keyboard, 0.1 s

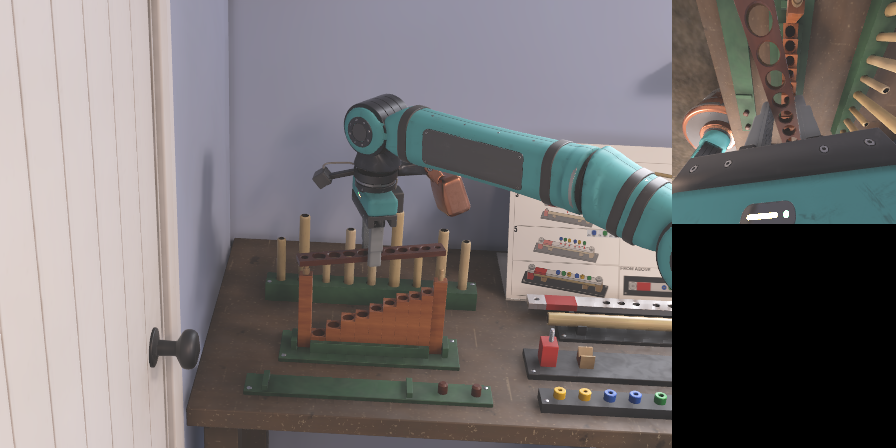R 86 812 1563, 0 100 0, -22 0 98, 28. Camera 1008, 2 44 90, 100 -3 0

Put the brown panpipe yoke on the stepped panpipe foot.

> d1 f5 w1 e2 x10
